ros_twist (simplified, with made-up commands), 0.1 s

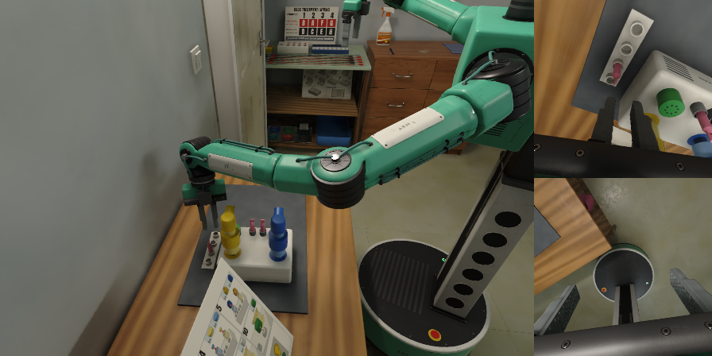R 495 -80 475, 0 0 -100, 0 -100 0, 110. L 639 599 130, -21 24 -95, -77 -64 1, 19. Base. Camera 197 1049 764, 39 -68 -62, -88 -48 -2

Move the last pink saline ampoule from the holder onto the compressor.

right_twist: {linear: {x: 0.000, y: 0.000, z: 0.000}, angular: {x: 0.00, y: 0.00, z: 0.00}}
right_gripper: {position: 0.110}
left_twist: {linear: {x: 0.017, y: 0.033, z: -0.066}, angular: {x: 0.02, y: 0.03, z: -0.22}}
left_gripper: {position: 0.019}
cmd_vel: {linear: {x: 0.000, y: 0.000}, angular: {z: 0.00}}
